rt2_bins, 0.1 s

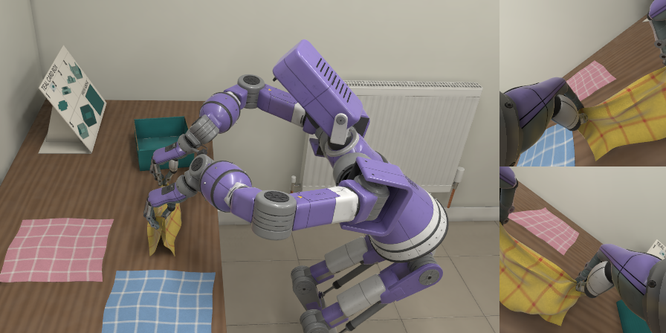R 639 -117 101, 14 0 -99, 99 0 14, 0, tips 15 38 124, 22 50 126, 4 49 124, -12 48 122. L 639 77 100, 14 0 -99, -99 0 -14, 0, tips 15 -44 122, 16 -58 126, 4 -53 123, -13 -50 121. Base. Camera 551 1277 1051, -11 -84 -54, -99 10 6

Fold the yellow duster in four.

0 132 128 135 128 124 128 255 128 128 128 128 128 128 128 128 128 128 128 128 132 128 135 129 123 128 255 128 128 128 128 128 128 128 128 128 128 128 128 128 128 128
